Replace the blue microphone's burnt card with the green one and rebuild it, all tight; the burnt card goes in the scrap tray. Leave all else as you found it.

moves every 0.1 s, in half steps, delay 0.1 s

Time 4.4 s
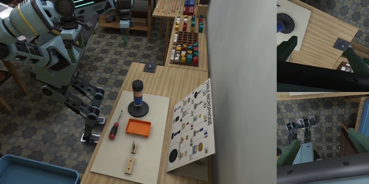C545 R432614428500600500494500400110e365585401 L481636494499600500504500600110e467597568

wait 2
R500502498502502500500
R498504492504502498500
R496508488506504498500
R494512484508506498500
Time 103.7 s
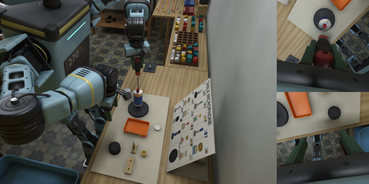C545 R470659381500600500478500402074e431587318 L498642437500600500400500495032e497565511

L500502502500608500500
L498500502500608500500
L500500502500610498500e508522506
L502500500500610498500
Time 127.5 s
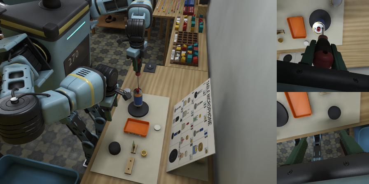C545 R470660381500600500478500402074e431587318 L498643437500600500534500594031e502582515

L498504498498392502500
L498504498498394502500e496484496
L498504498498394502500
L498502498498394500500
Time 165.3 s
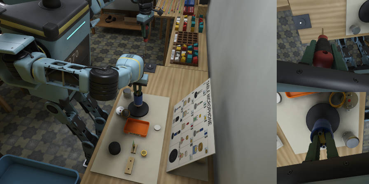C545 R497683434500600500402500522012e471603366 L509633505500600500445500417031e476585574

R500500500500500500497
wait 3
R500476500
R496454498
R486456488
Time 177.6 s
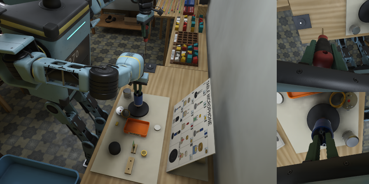C545 R497680434501600500403501522014e472601366 L509633505500600500445500417031e476585575

hold
hold
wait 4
R500508500500502502500
R500514500
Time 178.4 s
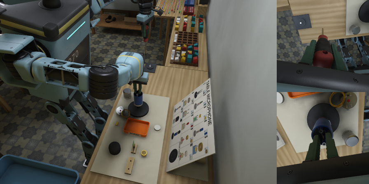C545 R497680434501600500403501522014e472601366 L509633505500600500445500417031e476585574

R500516500
R500516500
R498516500
R498516500
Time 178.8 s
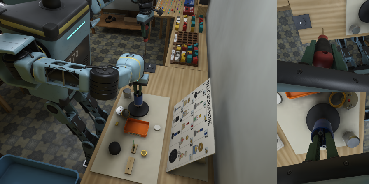C545 R497683434500600500403500523014e472603367 L509633505500600500445500417031e476585574

R500514500
R500514500
hold
hold
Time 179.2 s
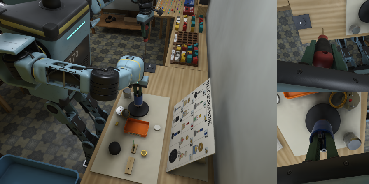C545 R497686434500600500403500523014e472605367 L509633505500600500445500417031e476585574

R500500500502500500496
hold
R500502500500500502497
hold
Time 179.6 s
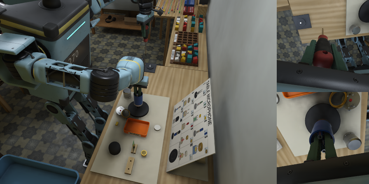C545 R497686434500600501403500523010e472605367 L509633505500600500445500417031e476585574

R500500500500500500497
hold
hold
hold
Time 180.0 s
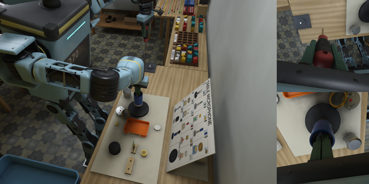C545 R497686434500600500403500523000e472605367 L509633505500600500445500417031e476585574

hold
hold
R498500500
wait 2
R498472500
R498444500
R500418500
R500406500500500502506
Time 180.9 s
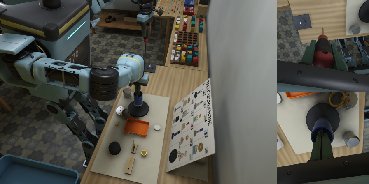C545 R497678434500600500403500523002e471599365 L509633505500600500445500417031e476585574

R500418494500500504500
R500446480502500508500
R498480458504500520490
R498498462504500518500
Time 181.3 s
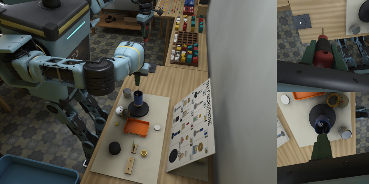C545 R497663431495600501403495523000e469593360 L509633505500600500445500417031e476585574

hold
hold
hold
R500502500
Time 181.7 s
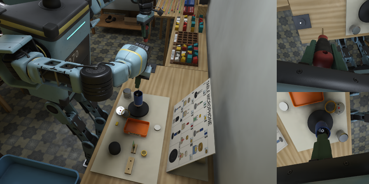C545 R497663427489599503403489523000e469594359 L509633505500600500445500417031e476585574

hold
R498504504500504498514
R494518516496516490500
R488532528492530484500
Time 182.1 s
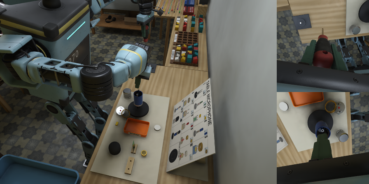C545 R497664428490599503403489524003e469594359 L509633505500600500445500417031e476585574

R484540536492538480500
R484542536492540480500
R488540530492536482500
R492534522494526484500
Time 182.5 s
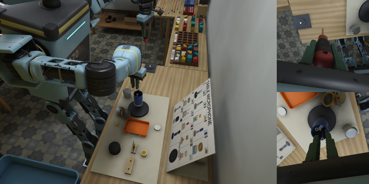C545 R494672435503600498413504548014e471595365 L509633505500600500445500417031e476585574

R496528510496514492500
R498522502
hold
R500504500
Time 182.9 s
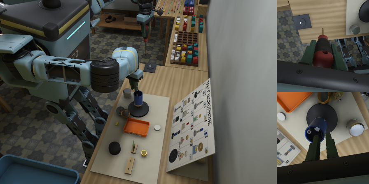C545 R492679437509599493420511559014e473598370 L509633505500600500445500417031e476585574

hold
hold
R500506500
R500514500
R500516498
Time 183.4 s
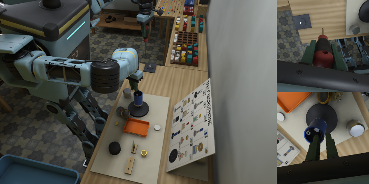C545 R493680438509599493420511559014e473599371 L509633505500600500445500417031e476585574

R502514498500500498500
R502514500
R500516500
R500516498
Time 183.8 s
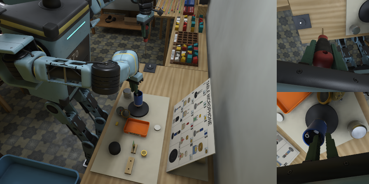C545 R493683437509599493420512559014e473601371 L509633505500600500445500417031e476585574

R502514498
R502508500
hold
hold
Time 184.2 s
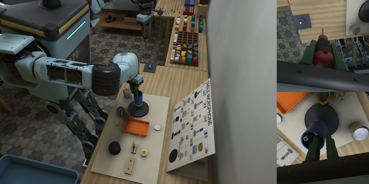C545 R493686437510599493420512559014e473603371 L509633505500600500445500417031e476585574

R498500500
hold
R496500502
hold
R496500502
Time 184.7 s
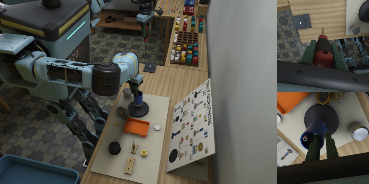C545 R493686437510599493420512559014e473603371 L509633505500600500445500417031e476585574

R498500502
R498500502
R498498502
R498496502
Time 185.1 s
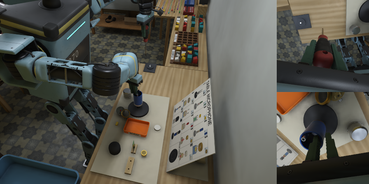C545 R492686438510599493420512559014e473603371 L509633505500600500445500417031e476585574

R498494502
R498494502
R498494502
R498494502
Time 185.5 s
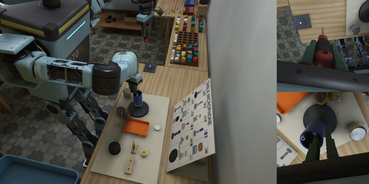C545 R492684438510599493420512559014e473602372 L509633505500600500445500417031e476585574

R498494502
R496494502
R496494502
R498494502
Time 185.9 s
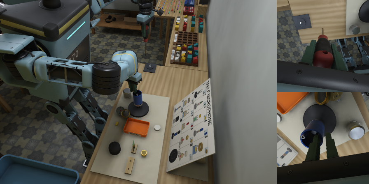C545 R491683439510599493420512559014e473601372 L509633505500600500445500417031e476585574

R498494502
hold
hold
hold
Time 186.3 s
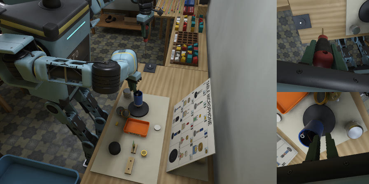C545 R491682439510599493420512559014e473601372 L509633505500600500445500417031e476585574

R500488500
R500476500500498502500
R506476496502494506500
R510486492506490510500
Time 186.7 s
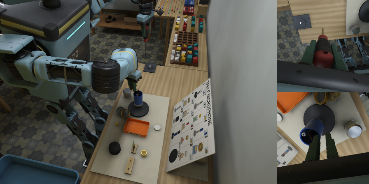C545 R491680439509599493420511558014e473599371 L509633505500600500445500417031e476585574

R516494488508484516500
R518498486510480520500
R518500486510480522500
R518502486510480522500
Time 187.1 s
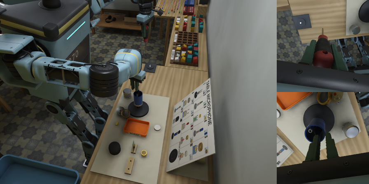C545 R494677437499600500413499549014e472600367 L509633505500600500445500417031e476585574

R518500488510480520500
R516500488510482516500
R510500492506490510500
hold
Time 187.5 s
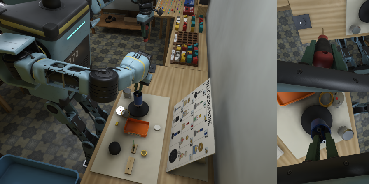C545 R498677434483598506408482535014e471604365 L509633505500600500445500417031e476585574

hold
hold
R500502500
R500506502
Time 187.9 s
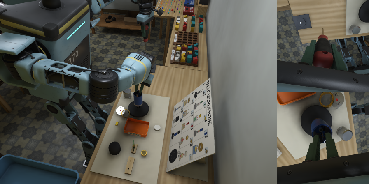C545 R498677434482598506408481534014e471605365 L509633505500600500445500417031e476585574

R500510502
R498510502500500498500
R498510502
R498510500
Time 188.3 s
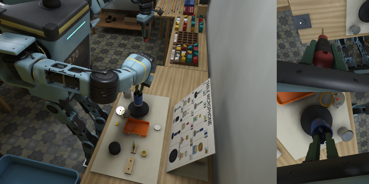C545 R498679434482598506408481534014e471606366 L509633505500600500445500417031e476585574

R498510500
R500510500
R498510500
R498510502
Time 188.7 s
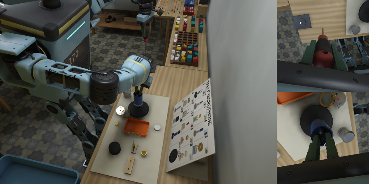C545 R498681434483598506408481534014e471607366 L509633505500600500445500417031e476585574

R498510502
R498510500
R498510500
R498510500
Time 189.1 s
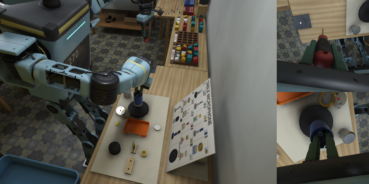C545 R497684434482598506408481534014e471609366 L509633505500600500445500417031e476585574

R498508500
R498508500
R498508500
hold
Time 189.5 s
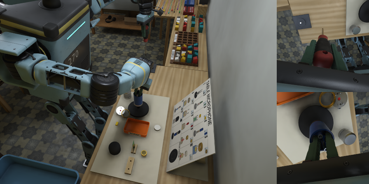C545 R497686434482598506408481534014e471610366 L509633505500600500445500417031e476585574

hold
hold
R500500500500500500486
hold
hold
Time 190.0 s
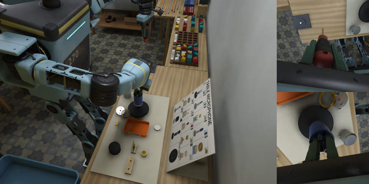C545 R497686434483598506408481534007e471610366 L509633505500600500445500417031e476585574

hold
hold
hold
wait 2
R500496500498496494500
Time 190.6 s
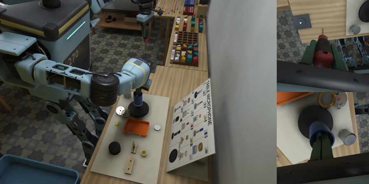C545 R497686434482598506408481534000e471610366 L509633505500600500445500417031e476585574

R498490500496492488500
R498484502496492486500
R498482502496492488500
R498484500496492488500
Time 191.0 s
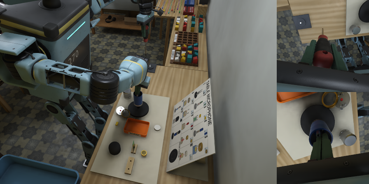C545 R496684435490599503405489529000e471607366 L509633505500600500445500417031e476585574

R498484500496492488500
R498482502498492488500
R498478502498494490500
R498466500
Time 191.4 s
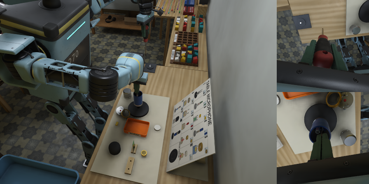C545 R496680435499600501403499524000e471603365 L509633505500600500445500417031e476585574

R500452500
R500444500
R500444500e498462498
R500450500
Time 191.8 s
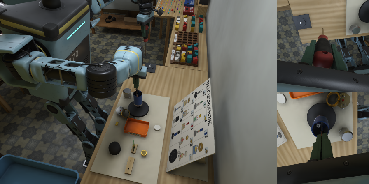C545 R495669435500600500403500523000e471597364 L509633505500600500445500417031e476585574

R500460500
R500478500
hold
hold
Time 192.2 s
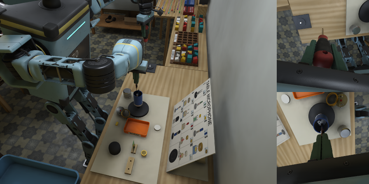C545 R495662435500600500403500523000e470591364 L509633505500600500445500417031e476585574

R500504480502500510500
R500508456504500520500
R500520434506500528500
R498536424508500534500
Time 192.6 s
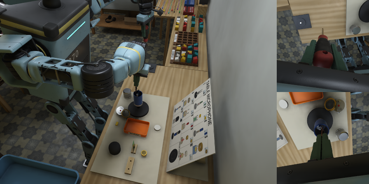C545 R496663428490599502403490523000e469593360 L509633505500600500445500417031e476585575

R498556428508500534500
R498568436506500528500
R498574440506500526500
R500576442506500526500
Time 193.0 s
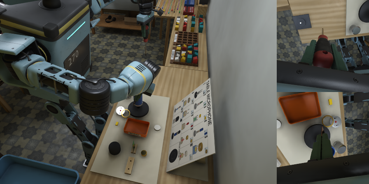C545 R496676413467594508408466522000e466604352 L509633505500600500445500417031e476585574

R498576444504498524500
R498570448504498522500
R500554460504500518500
R500536472502500512500
